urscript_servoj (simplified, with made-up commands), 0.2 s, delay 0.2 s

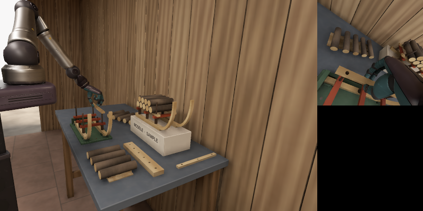R joints -65 53 -40 122 49 -6 19, 462 134 156, 3 0 -100, 90 -43 3, 13, tips 15 31 124, 24 57 125, 6 60 124, -10 43 56, -22 42 51. Torso joints 848. Base. Camera -205 -905 465, 76 61 -24, 63 -77 4
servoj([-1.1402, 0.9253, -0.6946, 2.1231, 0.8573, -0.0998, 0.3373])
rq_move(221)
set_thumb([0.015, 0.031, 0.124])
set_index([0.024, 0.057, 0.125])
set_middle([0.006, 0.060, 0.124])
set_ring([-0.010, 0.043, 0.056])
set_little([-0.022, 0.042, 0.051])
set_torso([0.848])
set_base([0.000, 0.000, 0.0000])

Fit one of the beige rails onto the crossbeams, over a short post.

servoj([-1.0685, 0.9772, -0.5999, 2.0986, 0.8441, -0.1738, 0.3650])
rq_move(255)
set_thumb([0.016, 0.053, 0.117])
set_index([0.021, 0.046, 0.120])
set_middle([0.005, 0.050, 0.120])
set_base([0.000, 0.000, 0.0001])
